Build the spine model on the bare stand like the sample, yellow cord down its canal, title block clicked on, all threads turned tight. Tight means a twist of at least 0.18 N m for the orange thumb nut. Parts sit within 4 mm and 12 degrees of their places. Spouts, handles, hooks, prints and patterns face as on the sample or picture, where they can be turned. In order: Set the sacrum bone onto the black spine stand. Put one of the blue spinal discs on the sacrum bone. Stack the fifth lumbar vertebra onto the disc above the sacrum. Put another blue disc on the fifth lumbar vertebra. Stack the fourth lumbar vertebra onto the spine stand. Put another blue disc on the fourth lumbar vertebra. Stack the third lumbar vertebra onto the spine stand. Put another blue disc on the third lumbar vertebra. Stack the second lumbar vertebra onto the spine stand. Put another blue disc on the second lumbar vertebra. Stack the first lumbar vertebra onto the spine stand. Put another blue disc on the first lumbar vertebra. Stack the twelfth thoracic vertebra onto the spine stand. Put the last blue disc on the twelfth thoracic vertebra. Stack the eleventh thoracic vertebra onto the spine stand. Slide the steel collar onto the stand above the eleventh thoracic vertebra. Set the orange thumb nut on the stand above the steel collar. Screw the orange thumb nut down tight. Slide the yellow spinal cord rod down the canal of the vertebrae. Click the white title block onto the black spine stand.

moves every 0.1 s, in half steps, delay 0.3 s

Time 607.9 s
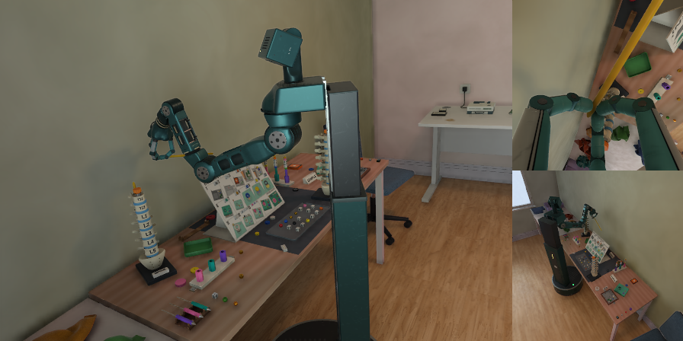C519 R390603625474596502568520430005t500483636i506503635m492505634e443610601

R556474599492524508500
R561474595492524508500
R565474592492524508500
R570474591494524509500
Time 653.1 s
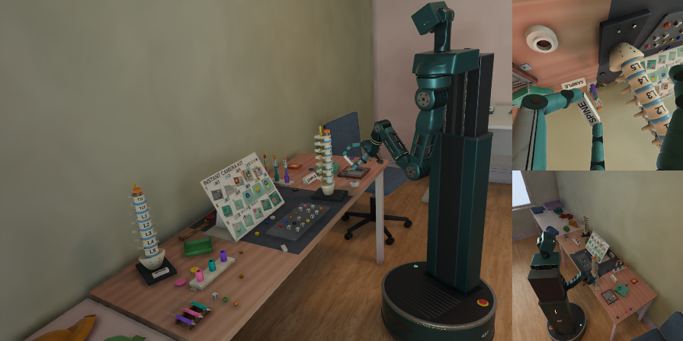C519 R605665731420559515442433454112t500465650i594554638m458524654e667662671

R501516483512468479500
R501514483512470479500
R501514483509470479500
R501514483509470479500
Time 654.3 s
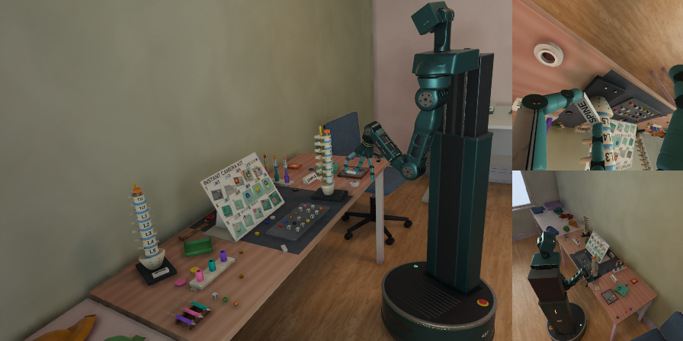C519 R607676719455588489467472410112t500465650i594554638m458524654e663661672

R500514482508470478500
R501514480508470478500
R501516480509470476500
R500516482509470476500
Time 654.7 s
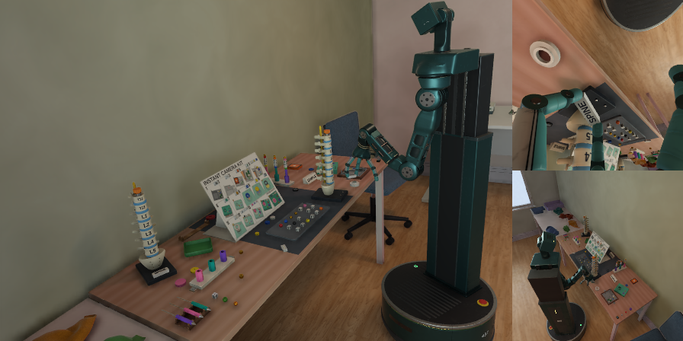C519 R608679715473595487483482403112t500465650i594554638m458524654e661661671

R500516482509472476500
R501514483508474478500
R502510488504482485500
hold
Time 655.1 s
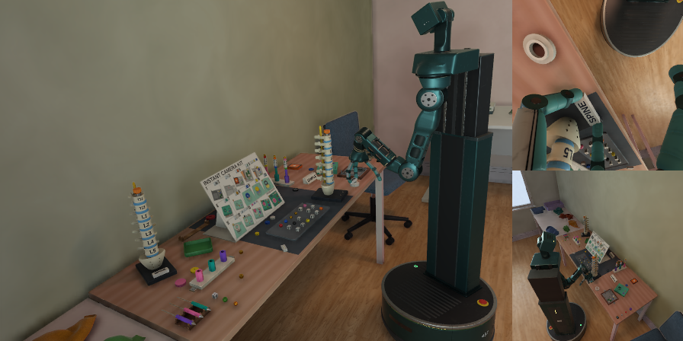C519 R609683712492599490502490401112t500465650i594554638m458524654e659661669

R500500500
hold
R496500499
R478500498
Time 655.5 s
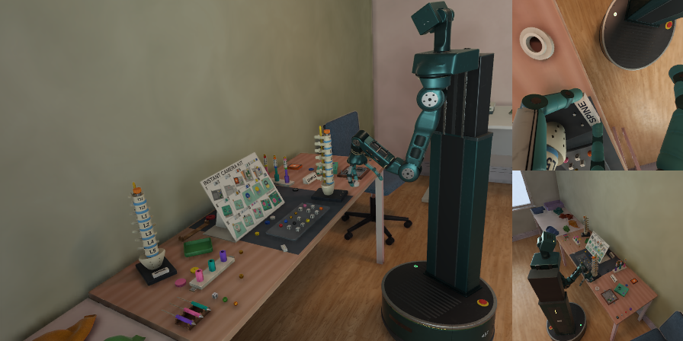C519 R609684710502600492512492401112t500465650i594554638m458524654e658661668

R460500495
R447500495
R447500495
R447500495
R453498494
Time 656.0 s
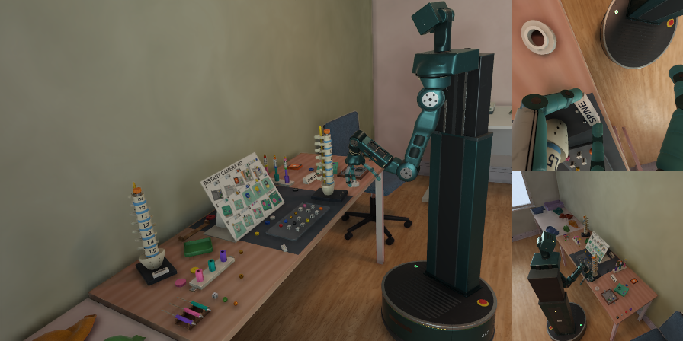C519 R607684709502600492512492401112t500465650i594554638m458524654e655660669

R468498497
hold
hold
R501500498
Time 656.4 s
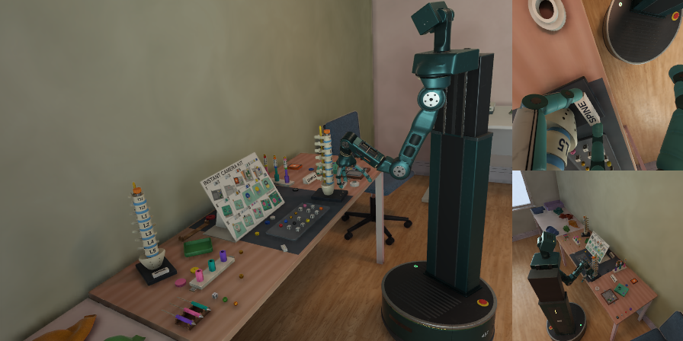C519 R594684708502600492512492401112t500465650i594554638m458524654e648657671

hold
hold
R499512492
R497526485
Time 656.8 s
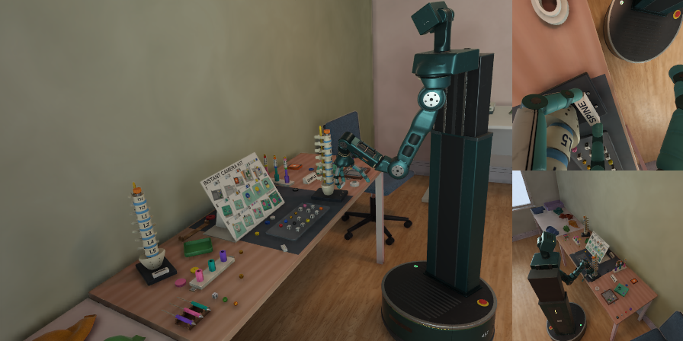C519 R593684708502600492512492401112t500465650i594554638m458524654e647657671

R497532485
R498528490
R501524496
R501520498
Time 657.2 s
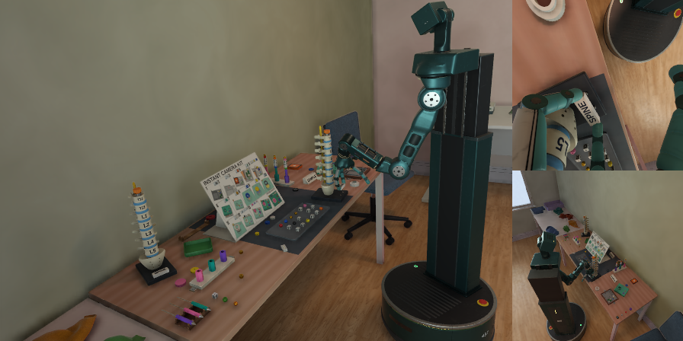C519 R593687707502600492512492401112t500465650i594554638m458524654e648658670

R500514500
R500508500
R500506500
R500506500
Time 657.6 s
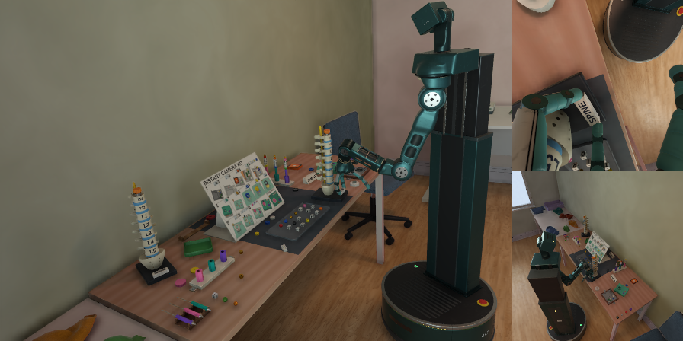C519 R592692705502600492512492401112t500465650i594554638m458524654e650659669

hold
R500502500
hold
hold
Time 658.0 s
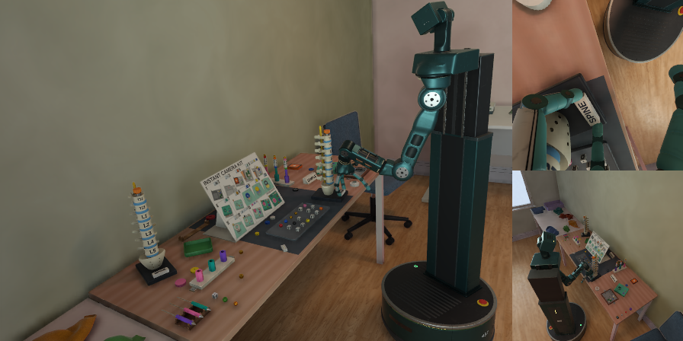C519 R592694705502600492512492401112t500465650i594554638m458524654e650659668

Rt500491501m494503500
Rt500484501m489506500
Rt500478500m486508499
Rt500489500m492505499
Rt500501501m501499499
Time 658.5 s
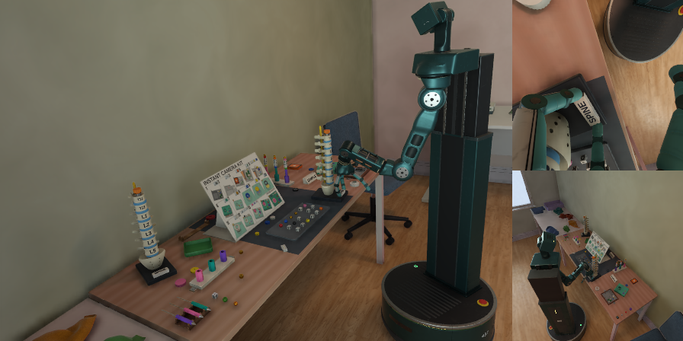C519 R592694705502600492512492401113t500464650i594554638m457525654e650659668

Rt500506501m505497499
Rt500505501m505497499
Rt500504500
Rt500503500
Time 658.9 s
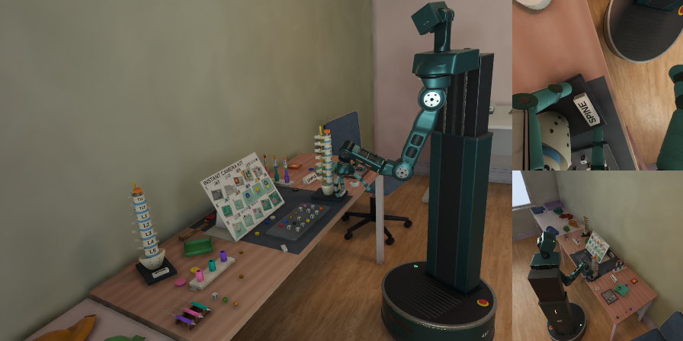C519 R592694705502600492512492401130t500449651i594554638m448530653e650659668

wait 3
R500488500t500499500
R498478499502502501500
R492480494509512502500
R489490488516520503500
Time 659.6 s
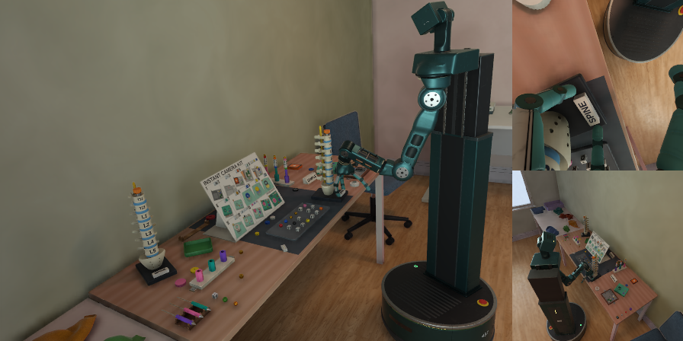C519 R592694705502600492512492401124t500454652i594554638m451528652e650659668

R490498490513516500500
hold
hold
hold
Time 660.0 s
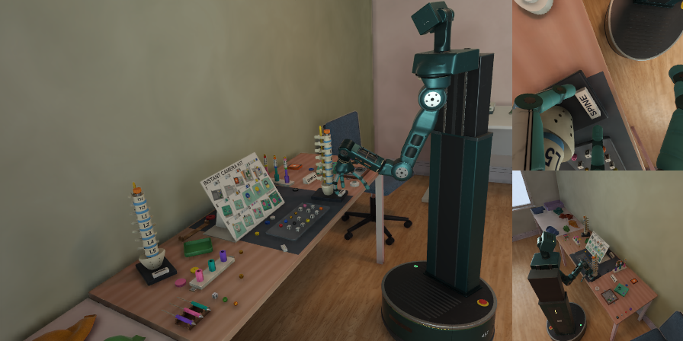C519 R591691704500600498505498400125t500453652i594554638m451528652e649658667

Rt500511500m516491500
Rt500521500m515491501
Rm515492501
Rt500510500m514492500
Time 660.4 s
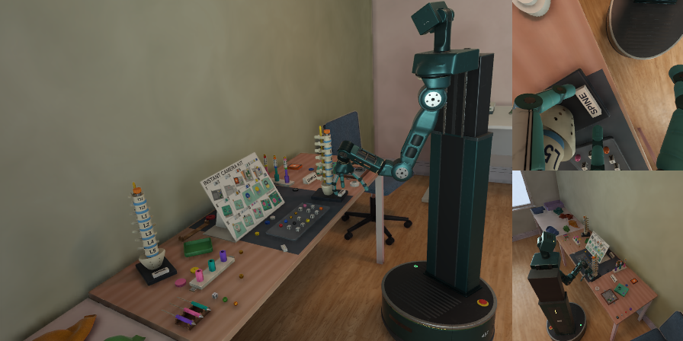C519 R591691704500600500502500400125t500453652i594554638m451528652e648658667

Rm511494499
Rt500500501
hold
hold
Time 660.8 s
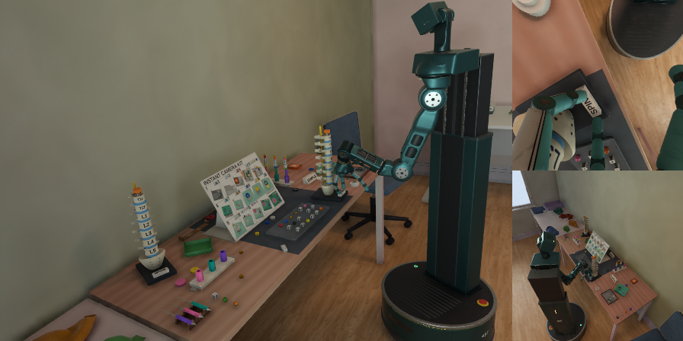C519 R591691704500600500502500400098t500473652i594554638m469518653e648658667

hold
R500506500
R500512500
R500514500
R501516498t500499500
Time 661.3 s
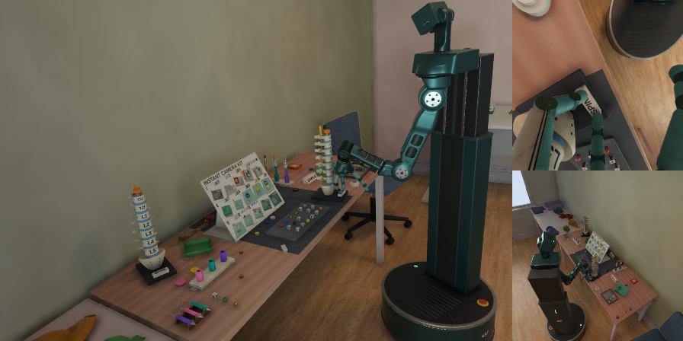C519 R591691704500600500502500400093t500473653i594554638m476514652e648658667

R501520498t500498500m501499501
R500524500t500497500
R500524500t500496500m502499502
R502526501t500496501m501499503
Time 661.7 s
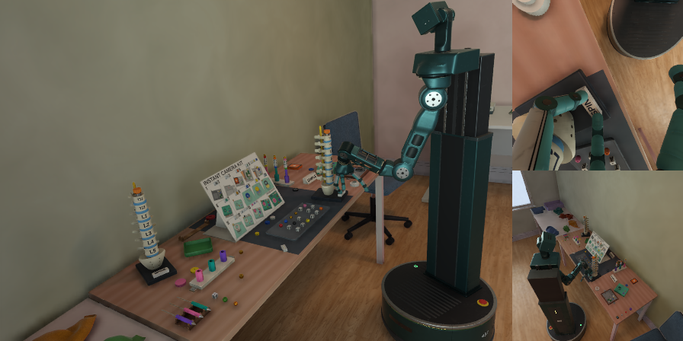C519 R591692704499600501502501400092t500474652i594554638m476514652e649659667

Rt500497502
R504526501
hold
hold
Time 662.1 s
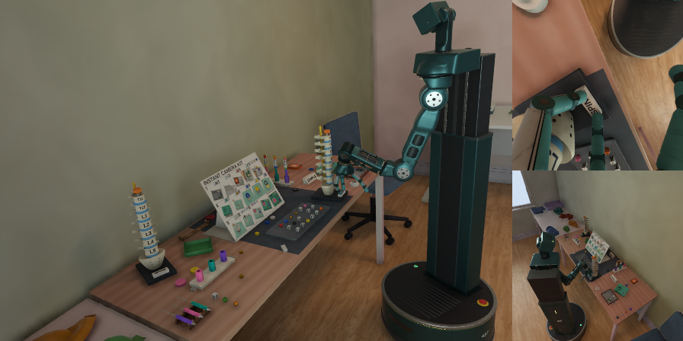C519 R590692704498600500502500400092t500472651i594554638m478513652e649659666

R504504501t500500501m498501500
R506482499t500500501m499500500
R518466491t500500499
R532458483t500491499m493504500
R543462476t500479500m483510500
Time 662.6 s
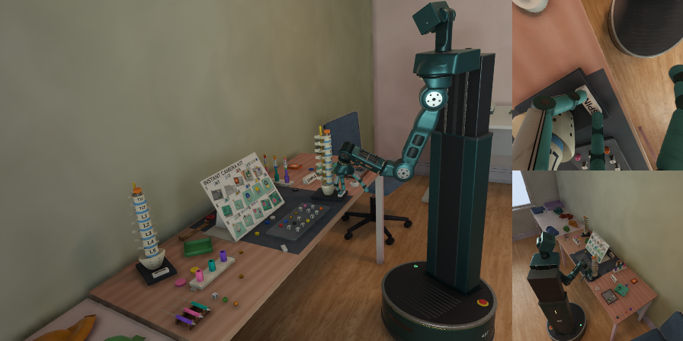C519 R590692704498600500502500400092t500472653i594554638m477513653e649659666

R544464475t500470500m475515500
R543466476t500469500m471517499
R538470479m478513500
R524480486
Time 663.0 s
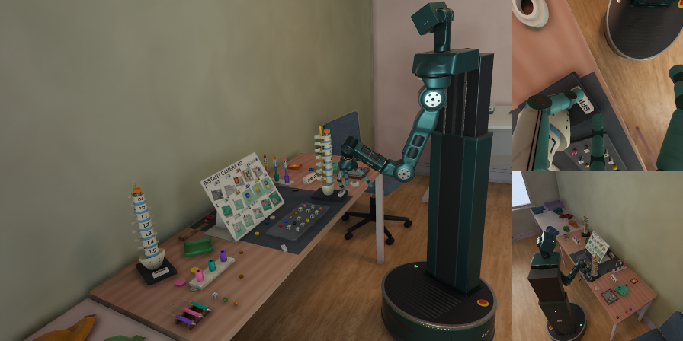C519 R596685701500600500502500400103t500463652i594554638m471517653e651659666

hold
hold
hold
hold
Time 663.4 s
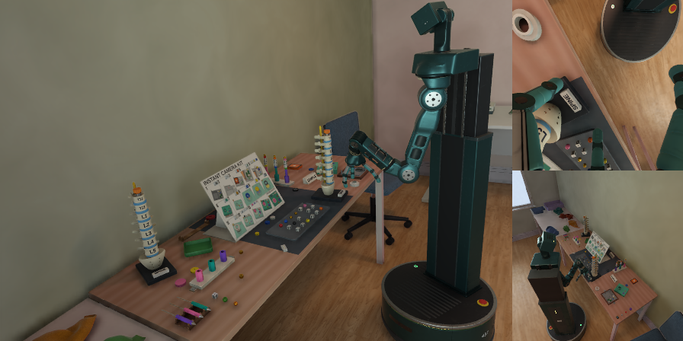C519 R604679697500600500502500400146t500433652i594554638m442533653e655660664

hold
hold
hold
hold
